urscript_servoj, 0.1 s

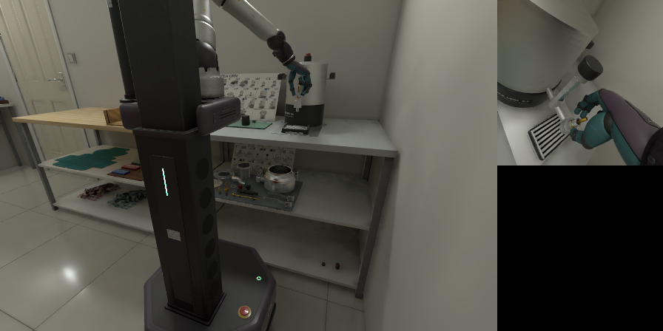R joints -26 35 -60 111 23 20 20, 494 -229 962, 0 0 -100, 51 -86 0, 27, tips 15 26 124, 24 68 125, 6 67 125, -10 41 61, -22 40 56. Torso joints 664. Base. Camera -598 -419 1044, 86 35 -37, 37 -93 -2
servoj([-0.4558, 0.6177, -1.0498, 1.9312, 0.4031, 0.3478, 0.3435])
rq_move(183)
set_thumb([0.015, 0.026, 0.124])
set_index([0.024, 0.068, 0.125])
set_middle([0.006, 0.067, 0.125])
set_ring([-0.010, 0.041, 0.061])
set_little([-0.022, 0.040, 0.056])
set_torso([0.664])
set_base([0.000, 0.000, 0.0000])

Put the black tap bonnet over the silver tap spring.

servoj([-0.4885, 0.5961, -1.0949, 1.9168, 0.3801, 0.3904, 0.3514])
set_middle([0.006, 0.068, 0.125])
set_ring([-0.010, 0.041, 0.063])
set_little([-0.022, 0.040, 0.058])
set_base([0.000, 0.000, -0.0002])
